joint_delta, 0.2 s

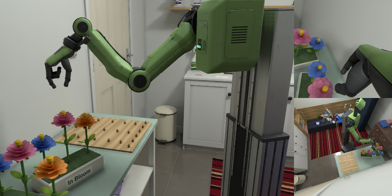R joints 47 -4 96 -107 -8, 646 -119 400, -3 -3 -100, 99 16 -3, 14, tips 15 27 124, 15 68 126, 6 44 74, -10 40 66. Torso joints 814. Base. Camera 544 871 643, -21 -93 -30, -97 22 -1

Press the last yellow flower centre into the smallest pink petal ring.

done
